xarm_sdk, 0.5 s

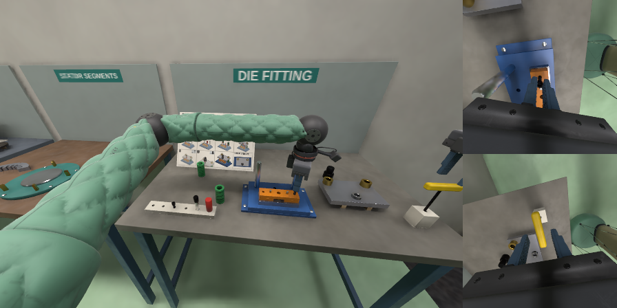R 603 -562 202, 0 0 -100, -100 -5 0, 44. L 601 -150 110, 1 -2 -100, -95 30 -1, 12. Base. Camera 151 9 475, 86 14 -49, 16 -99 -1
right.set_servo_cartesian([602.8, -562.1, 201.9, -179.9, 0.1, -87.3])
right.set_gripper_position(339)
left.set_servo_cartesian([601.2, -149.7, 110.2, -179.4, -0.9, -107.7])
left.set_gripper_position(92)
base.move(0.0, 0.0, 0.0)

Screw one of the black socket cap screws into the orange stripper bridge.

right.set_servo_cartesian([602.9, -562.0, 201.9, -179.9, 0.1, -87.3])
left.set_servo_cartesian([600.9, -150.1, 102.6, -179.4, -0.9, -107.8])
left.set_gripper_position(4)
